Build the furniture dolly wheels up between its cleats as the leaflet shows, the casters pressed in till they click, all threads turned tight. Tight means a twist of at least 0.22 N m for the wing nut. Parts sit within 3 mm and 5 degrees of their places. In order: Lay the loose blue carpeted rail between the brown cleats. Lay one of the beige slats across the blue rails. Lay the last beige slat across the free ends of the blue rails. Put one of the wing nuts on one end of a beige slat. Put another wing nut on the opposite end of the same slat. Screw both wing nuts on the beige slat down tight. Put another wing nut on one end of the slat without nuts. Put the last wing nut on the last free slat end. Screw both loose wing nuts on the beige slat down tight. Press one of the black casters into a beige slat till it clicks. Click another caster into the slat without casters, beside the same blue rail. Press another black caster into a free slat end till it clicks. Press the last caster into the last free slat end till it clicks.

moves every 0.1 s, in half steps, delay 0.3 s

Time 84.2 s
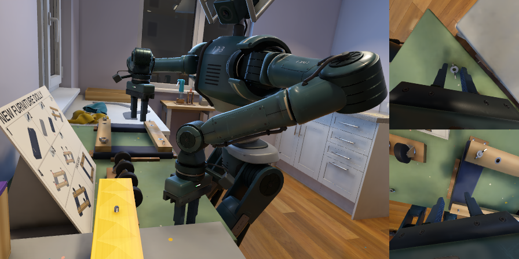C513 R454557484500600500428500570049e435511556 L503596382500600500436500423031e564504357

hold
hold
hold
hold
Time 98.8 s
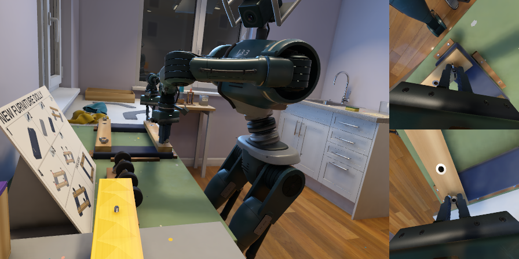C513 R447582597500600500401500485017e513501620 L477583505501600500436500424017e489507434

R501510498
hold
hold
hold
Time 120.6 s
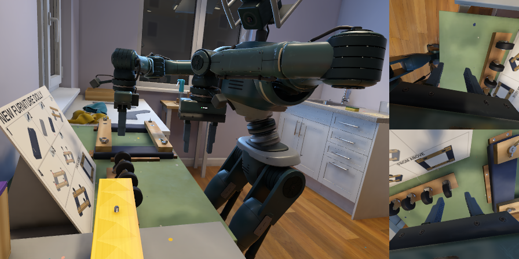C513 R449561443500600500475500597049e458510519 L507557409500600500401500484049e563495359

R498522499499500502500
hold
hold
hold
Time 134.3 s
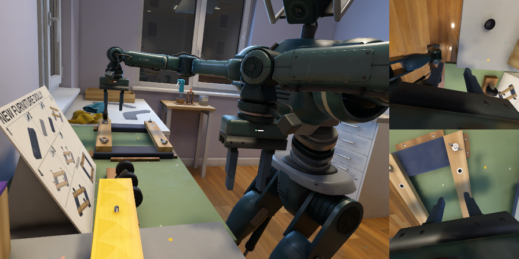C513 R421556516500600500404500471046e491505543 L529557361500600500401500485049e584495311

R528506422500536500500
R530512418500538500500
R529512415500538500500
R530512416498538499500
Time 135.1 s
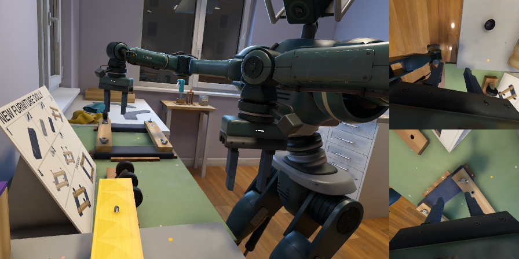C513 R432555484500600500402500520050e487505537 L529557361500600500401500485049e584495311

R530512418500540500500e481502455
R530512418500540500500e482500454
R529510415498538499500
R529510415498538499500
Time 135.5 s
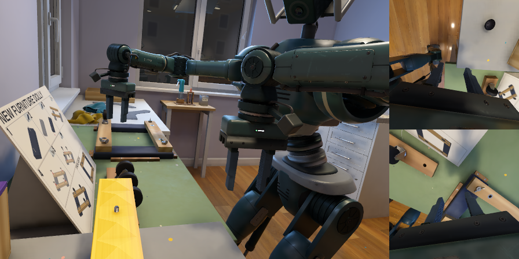C513 R439557466500600500412500547050e483507528 L529557361500600500401500485049e584495311

R530510418499538502500
R530512418499538502500
R530512418500538500500
R528512417500538500500
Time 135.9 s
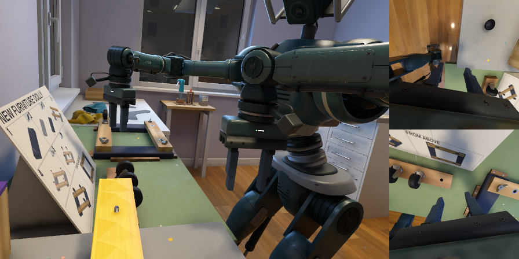C513 R445560448500600500429500571050e479508517 L529557361500600500401500485049e584495311

R529512420500538500500
R524518431500532500500
R519526444500526500500
R511532467497516501500
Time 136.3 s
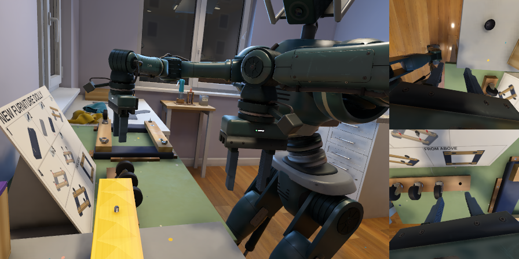C513 R451562430500600500452500588050e477509503 L529557361500600500401500485049e584495311

R504532489
R500520500500500500500
hold
R500500500
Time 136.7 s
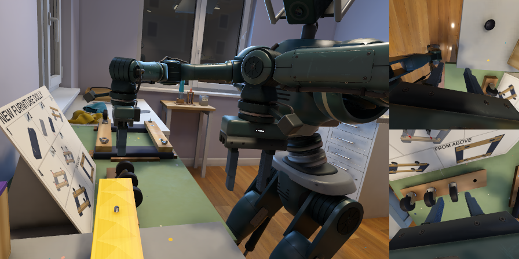C513 R455568420500600500467500594050e477512492 L529557361500600500401500485049e584495311

R500500500
hold
hold
R499518497
R501536494
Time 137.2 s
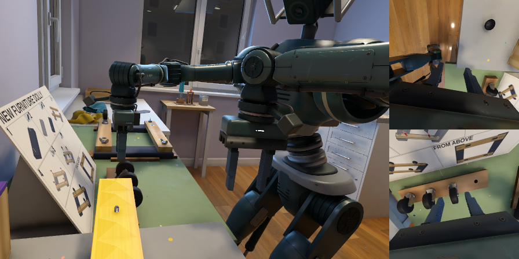C513 R455570420500600500467500594050e477514492 L529557361500600500401500485049e584495311

R501546494
R499548497
R500550500
R500548500500500500492
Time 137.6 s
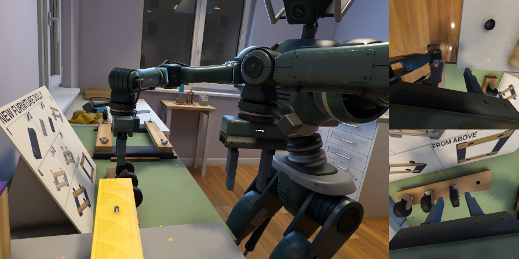C513 R455575419500600500467500594050e478515491 L529557361500600500401500485049e584495311

R500540500
R500530500
R500516500
hold
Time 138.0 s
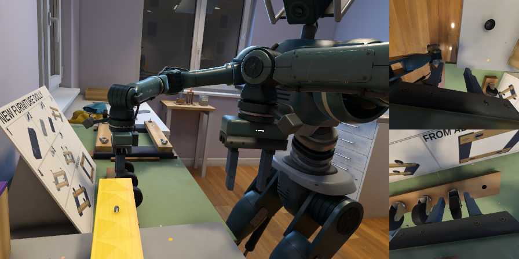C513 R455585419500600500467500594042e479520490 L529557361500600500401500485049e584495311

hold
R500500500500500500471
hold
hold
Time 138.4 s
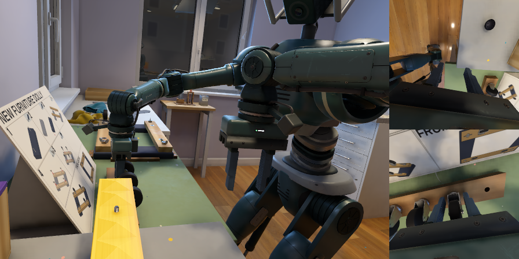C513 R455588419500600500467500594042e479522489 L529557361500600500401500485049e584495311

hold
hold
hold
hold
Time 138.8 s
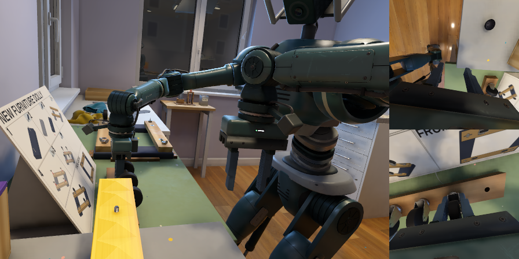C513 R455588419500600500467500594027e479522489 L529557361500600500401500485049e584495311

hold
R500476500
R501448503
R500422516500496500500
R499414534500492500500
R499432564500484500500
R498460590500476500500
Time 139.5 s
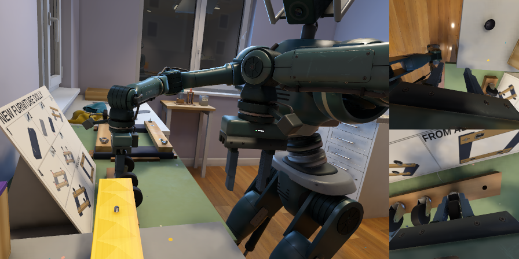C513 R455583419500600500467500594026e478520490 L529557361500600500401500485049e584495311

R496482605501472498500
R496494610501470498500
R499498609501470498500
R499498609501470498500
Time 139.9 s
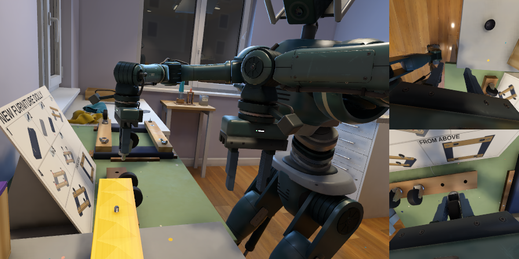C513 R455569432499600500456500590026e477513504 L529557361500600500401500485049e584495311

R499498609500470500500
R497500608500470500500
R497498608501472498500
R496496610501472498500
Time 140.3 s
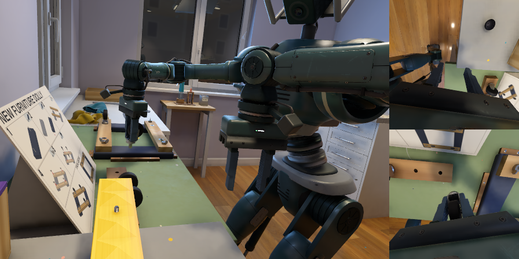C513 R454568456500600500437500577026e482512526 L529557361500600500401500485049e584495311

R496498610500470500500
R499498609500470500500e557484566
R499498609502470501500e558482560
R497498608502470501500e558484553
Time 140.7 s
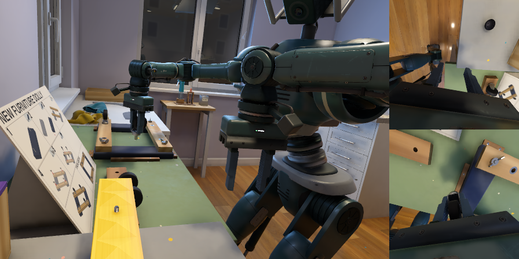C513 R454567480500600499422501562026e493510545 L529557361500600500401500485049e584495311

R497498608500470500500
R497496608501470498500
R499496609501470498500
R497498608500470500500
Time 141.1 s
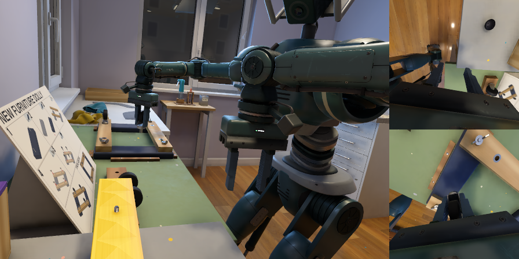C513 R453567504500600500410500543026e506507558 L529557361500600500401500485049e584495311

R496498610500470500500
R496498610502470501500
R497498608502470501500
R497498608500470500500
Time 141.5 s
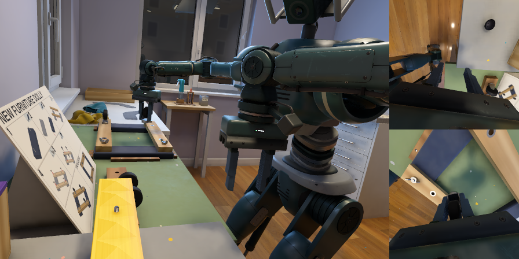C513 R453567528500600499402500522026e517505566 L529557361500600500401500485049e584495311

R499496609500470500500
R497496608500470500500
R496498605502470501500
R497500599502472501500
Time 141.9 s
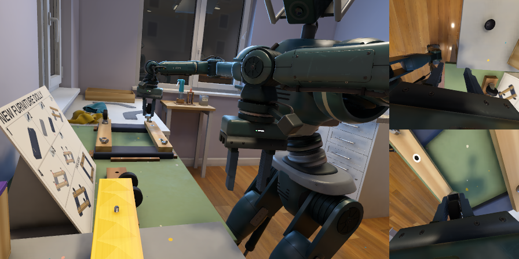C513 R452566552500600499400500499026e525504569 L529557361500600500401500485049e584495311

R499506584502476501500
R499516564500482500500
R498526536500490500500
R499530513502496501500
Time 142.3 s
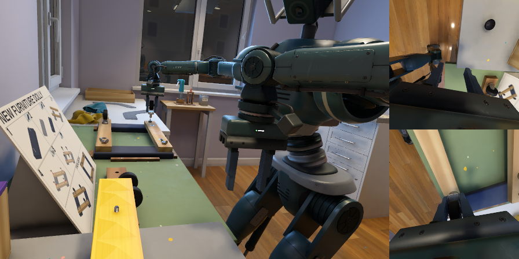C513 R451566575500600499402500478026e526503570 L529557361500600500401500485049e584495311

R501520503
hold
R498500499
hold
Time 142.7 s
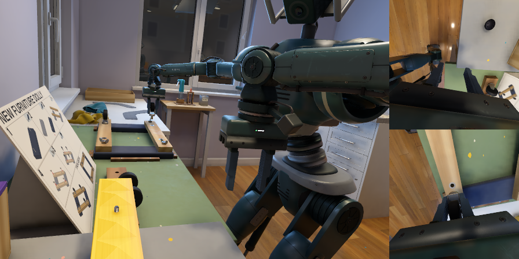C513 R451571584500600499405500470026e524504569 L529557361500600500401500485049e584495311

hold
hold
hold
R507510488
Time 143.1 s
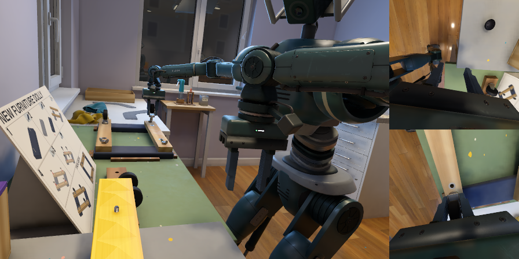C513 R451572584500600500405500470026e524504569 L529557361500600500401500485049e584495311

R512522479
R510526485
R506522494
R502520497
R499518497
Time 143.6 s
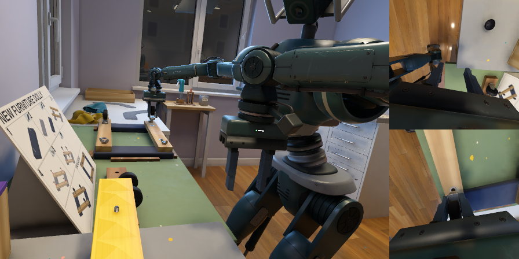C513 R453575581500600500405500470026e525504570 L529557361500600500401500485049e584495311

R500512500
hold
hold
hold
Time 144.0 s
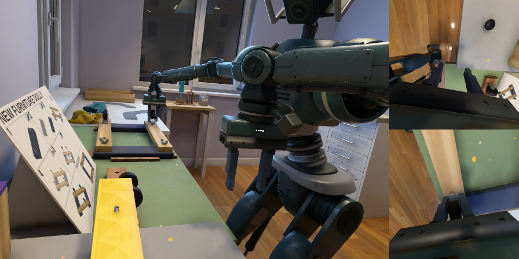C513 R453579581500600500405500470026e525505569 L529557361500600500401500485049e584495311

R500508500
R500518500
R500522500
R502520501
R500528500
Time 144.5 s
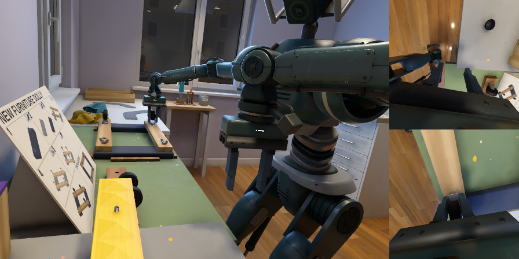C513 R453581581500600500405500470026e525505569 L529557361500600500401500485049e584495311

R500534500
R502536501
R502536501499498497500
hold
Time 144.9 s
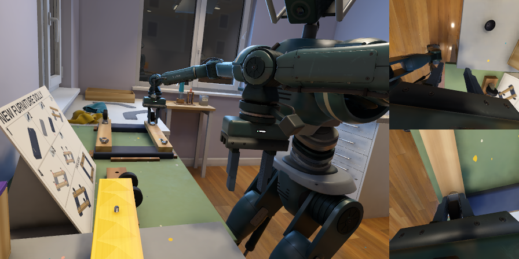C513 R453582581499600500405499470026e524505569 L529557361500600500401500485049e584495311

hold
R502524501
R502512501
R502504501
R502496501
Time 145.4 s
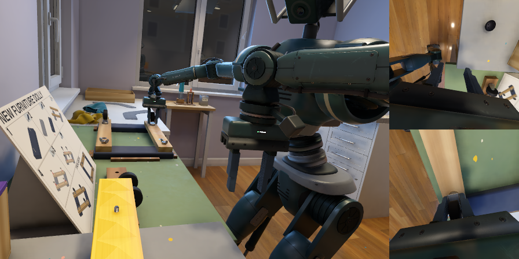C513 R453582581499600500405500470026e523506569 L529557361500600500401500485049e584495311

R502494501
hold
hold
R502494501498498499520
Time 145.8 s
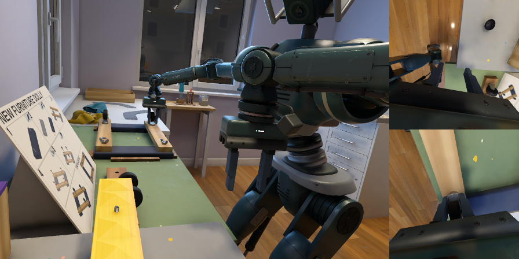C513 R453582581500600500405500470026e524505569 L529557361500600500401500485049e584495311

hold
hold
hold
R501502498500500500500
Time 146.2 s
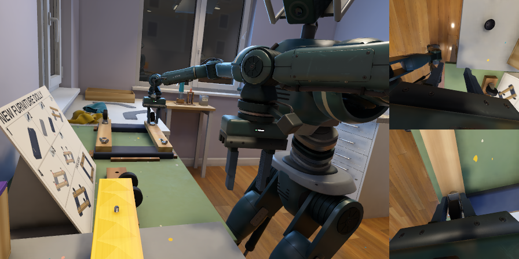C513 R453582581500600500405500469035e524505569 L529557361500600500401500485049e584495311

hold
R500500500
hold
hold
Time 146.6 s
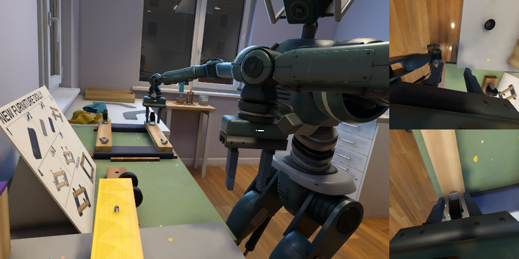C513 R453581581500600500405500469046e524505569 L529557361500600500401500485049e584495311

R500476500
R500450500
R501422498
R500408491500502500500
R502410467500510500500
R504426438501516498504
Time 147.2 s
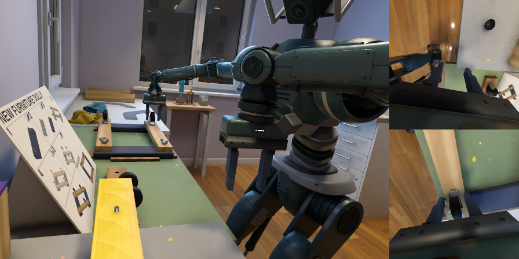C513 R453576581500600500405500469046e526504570 L529557361500600500401500485049e584495311

R505458413501522498500
R503486399500526500500
R506500391498526499500
R506502391498526499500
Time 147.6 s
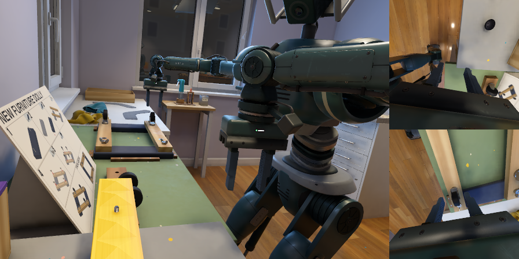C513 R454557573500600500403500475050e529502571 L529557361500600500401500485049e584495311

R506504391500528500500
R504504390500528500500
R504504390498528499500
R505502393498528499500e458502481 Le502500501
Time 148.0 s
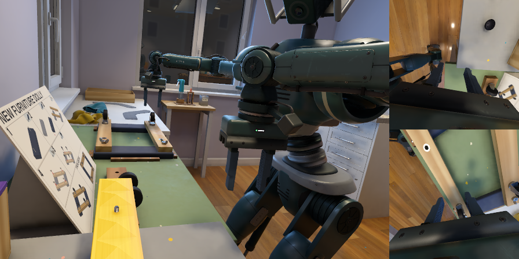C513 R455556551500600500400500494050e527502570 L529557361500600500401500485049e584495311

R505502393500526500500
R504502390499526502500
R506506391500528500500
R505502393500528500500
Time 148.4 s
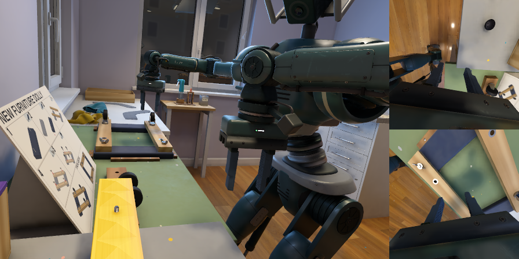C513 R456557527500600500401500515050e519504567 L529557361500600500401500485049e584495311

R506502391498528499500e438504452
R506502391498528499500e437500444
R505502393499528502500
R506504391500528500500
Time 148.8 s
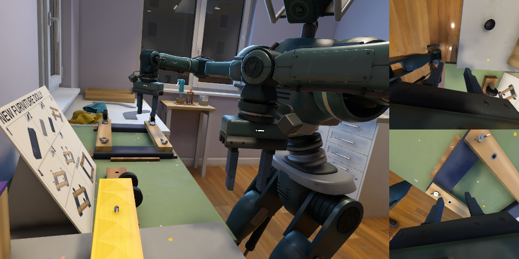C513 R457557503500600500406500535050e507506559 L529557361500600500401500485049e584495311

R506504391500526500500
R504502390499526502500
R505502393497528501500
R505502393498528499500
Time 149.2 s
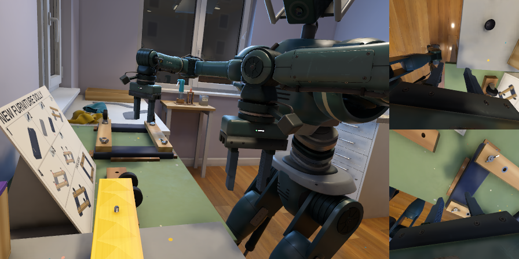C513 R458558479500600500415500553050e493507545 L529557361500600500401500485049e584495311

R505502393500526500500
R506502391500526500500
R506502391499528502500
R506504391499528502500
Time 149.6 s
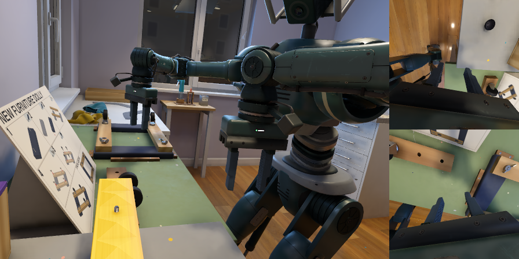C513 R459558455500600500428500569050e482509527 L529557361500600500401500485049e584495311

R506502391499526502500
R505502393499526502500
R504504395497526501500
R504508402498524499500
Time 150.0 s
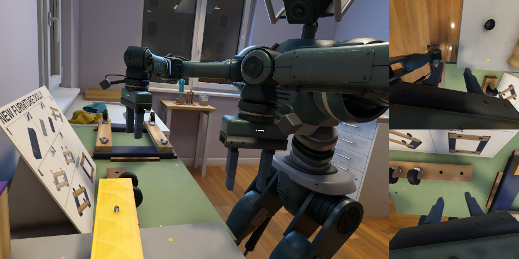C513 R460559432500600500444500583050e477509504 L529557361500600500401500485049e584495311

R504526422500520500500
R503544442499514502500
R501546469499508502500
R499536490
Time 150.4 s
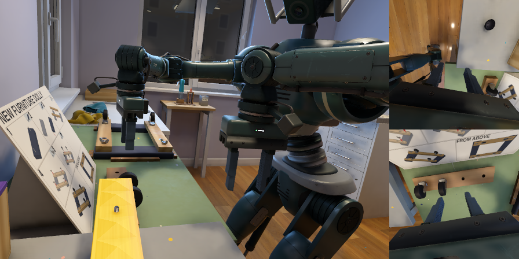C513 R461560409501600500461500592050e478509482 L529557361500600500401500485049e584495311

R498522499
hold
hold
hold
